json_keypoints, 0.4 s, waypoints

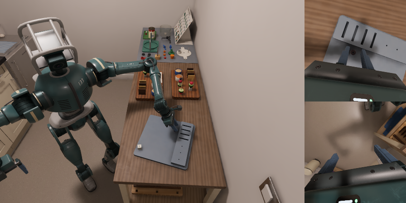R 333 -417 233, 0 0 -100, 0 100 0, 110. L 548 398 63, 40 30 -87, 59 -81 -1, 35. Base. Camera 976 -233 1011, -51 50 -70, 70 72 0
{"right": {"points": [333.2, -416.8, 352.9, 333.2, -481.8, 232.9, 333.2, -351.8, 232.9]}, "left": {"points": [500.2, 362.5, 166.7, 564.4, 376.2, 62.5, 532.3, 420.3, 62.9]}, "base": [0.0, 0.0, 0.000]}

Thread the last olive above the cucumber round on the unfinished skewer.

{"left": {"points": [496.6, 364.8, 146.9, 560.3, 379.1, 42.8, 529.2, 421.9, 43.1]}, "base": [-0.1, 0.1, 0.000]}
